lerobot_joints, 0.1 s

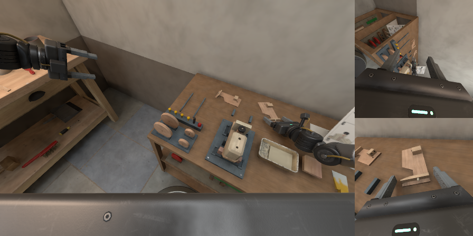R joints 63 74 -123 94 32 -19 -92, 540 -553 803, 88 1 -47, 1 -100 0, 97. L joints 104 73 -96 109 -37 25 -8, 558 317 1122, 43 -75 -51, 25 -44 86, 71. Torso joints 725. Base. Head 0 55. Camera 122 0 1410, 57 0 -82, 0 -100 0
{"right_j1.pos": 62.9, "right_j2.pos": 74.2, "right_j3.pos": -122.8, "right_j4.pos": 93.6, "right_j5.pos": 32.4, "right_j6.pos": -18.5, "right_j7.pos": -91.7, "right_grip.pos": 88, "left_j1.pos": 103.8, "left_j2.pos": 73.4, "left_j3.pos": -95.7, "left_j4.pos": 108.5, "left_j5.pos": -36.6, "left_j6.pos": 24.9, "left_j7.pos": -8.1, "left_grip.pos": 64, "t1.pos": 724.5, "forward.pos": 0.0, "left.pos": 0.0, "turn_left.pos": 0.0, "pan.pos": -0.1, "tilt.pos": 55.0}

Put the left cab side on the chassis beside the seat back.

{"right_j1.pos": 62.7, "right_j2.pos": 73.9, "right_j3.pos": -122.8, "right_j4.pos": 93.4, "right_j5.pos": 32.6, "right_j6.pos": -18.7, "right_j7.pos": -92.0, "right_grip.pos": 88, "left_j1.pos": 103.8, "left_j2.pos": 73.4, "left_j3.pos": -95.7, "left_j4.pos": 108.5, "left_j5.pos": -36.6, "left_j6.pos": 24.9, "left_j7.pos": -8.1, "left_grip.pos": 64, "t1.pos": 724.5, "forward.pos": 0.0, "left.pos": 0.0, "turn_left.pos": 0.0, "pan.pos": -0.1, "tilt.pos": 54.9}
